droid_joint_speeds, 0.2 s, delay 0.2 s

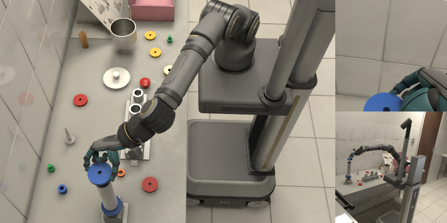R joints -63 39 0 61 136 -50 -65, 430 524 318, 19 54 -82, 94 -34 -1, 36, tips 13 7 104, 13 73 105, 5 37 53. Torso joints 576. Base. Camera 245 921 1214, 3 -54 -84, -100 -4 0

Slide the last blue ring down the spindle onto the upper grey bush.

[-0.01, 0.04, -0.02, 0.06, -0.05, 0.08, 0.08, 0.74, 0.000, 0.000, 0.000, 0.000, 0.000, 0.000, 0.000, 0.000, 0.000, 0.000, 0.000, 0.000, 0.00]
